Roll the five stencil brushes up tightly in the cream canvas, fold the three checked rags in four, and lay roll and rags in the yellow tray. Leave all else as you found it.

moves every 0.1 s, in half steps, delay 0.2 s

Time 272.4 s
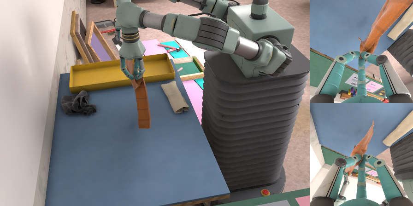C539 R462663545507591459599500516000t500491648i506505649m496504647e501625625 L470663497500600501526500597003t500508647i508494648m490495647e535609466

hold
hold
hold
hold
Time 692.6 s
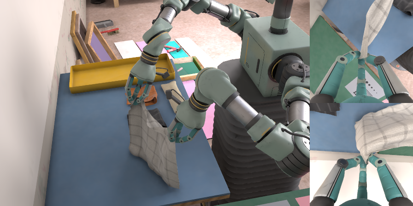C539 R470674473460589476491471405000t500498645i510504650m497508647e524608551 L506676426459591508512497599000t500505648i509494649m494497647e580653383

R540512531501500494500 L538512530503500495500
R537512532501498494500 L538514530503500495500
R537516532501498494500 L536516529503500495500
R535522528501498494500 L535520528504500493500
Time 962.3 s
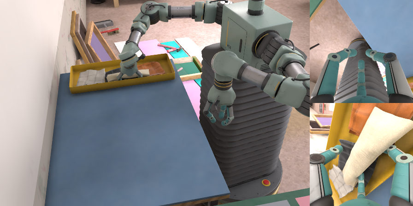C539 R451732606490579561510561422100t500442646i551529647m450529646e486657628 L547694465500600500400500494027t500521646i518489647m481489647e604643426

R502498501487500499500i499499500
R502498501485500499500
R502498501485500499500
R502498501483500498500
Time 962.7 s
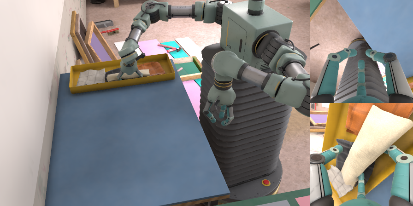C539 R451732606491583555510556418101t500442646i551530647m450529647e486657632 L547694465500600500400500494027t500521646i518489647m481489647e604643426

R502498501483500498500
R503500499481500497500
R503500499481500497500
R503500499481500497500
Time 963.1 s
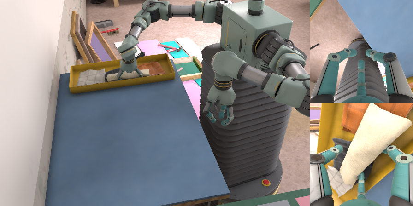C539 R451732605492589546511546412100t500442646i550530647m450529647e487658638 L547694465500600500400500494027t500521646i518489647m481489647e604643426

R502498501481500497500
R502498501481500497500
R502500501481500497500
R503500499481500497500
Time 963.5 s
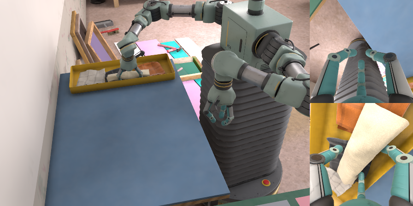C539 R452733605494593535512536407100t500442646i550530647m450529647e488660643 L547694465500600500400500494027t500521646i518489647m481489647e604643426

R503500499483500498500
R503498499483500498500
R502498501483500498500
R502498501483500498500
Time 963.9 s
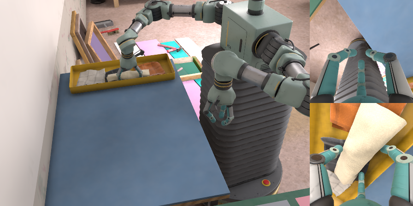C539 R452733604496597525512525404100t500442646i550530647m450529647e490662648 L547694465500600500400500494027t500521646i518489647m481489647e604643426

R502500501485500499500
R503500499485500499500
R503500499485500499500
R500498500485500499500
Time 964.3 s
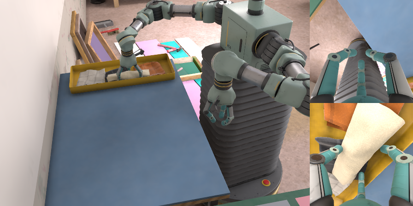C539 R452733604497599515513515402100t500442646i550530647m450529647e492663653 L547694465500600500400500494027t500521646i518489647m481489647e604643426

R503500499486500497500
R502500501486500497500
R502500501488500498500
R502498501489500499500
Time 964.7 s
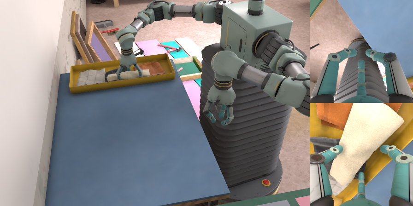C539 R452734603499600506513506401100t500442646i550530647m450529647e493665656 L547694465500600500400500494027t500521646i518489647m481489647e604643426

hold
Rt500501501
hold
hold
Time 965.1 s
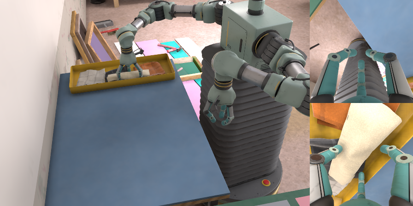C539 R452733603500600500513500401101t500441646i550530647m450529647e495667659 L547694465500600500400500494027t500521646i518489647m481489647e604643426

hold
Rt500502500
Rt500502500
hold
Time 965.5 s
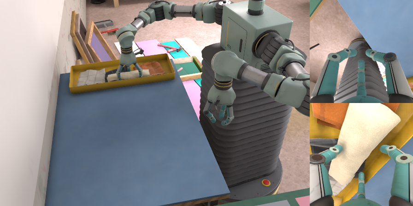C539 R452733603500600501513501401101t500441647i550530647m450529647e495667659 L547694465500600500400500494027t500521646i518489647m481489647e604643426

Rt500502500
R501498503
R499490502498500499500t500502500
R495488504498498499500t500502500
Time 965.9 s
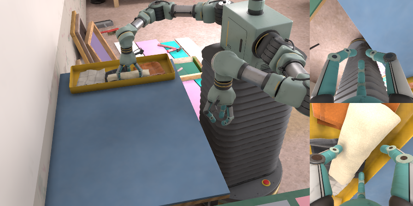C539 R452733603500600501513501401101t500441647i550530647m450529647e495667659 L547694465500600500400500494027t500521646i518489647m481489647e604643426

R491486504498496499500
R493490505t500499500
hold
hold
